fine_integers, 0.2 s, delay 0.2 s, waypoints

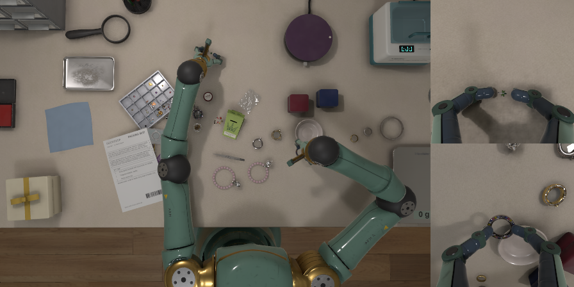R 410 -149 55, 0 0 -100, 84 54 0, 18, tips 0 -15 96, 0 15 96. L 708 101 1, 58 -31 -75, -47 -88 0, 15, tips 0 13 84, 0 -12 85. Camera 399 98 924, 4 -1 -100, 0 -100 1
40989,-14896,5488,-15002,-27597,46,1818,0,-1457,9565,0,1451,9583,70763,10085,125,27070,-6775,10202,1493,0,1345,8435,0,-1238,8523

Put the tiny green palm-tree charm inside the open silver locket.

41007,-14915,5569,-14833,-27672,0,286,0,-318,9128,0,-294,8836,70780,10049,-176,27062,-6773,10219,593,0,811,8402,0,-764,8476
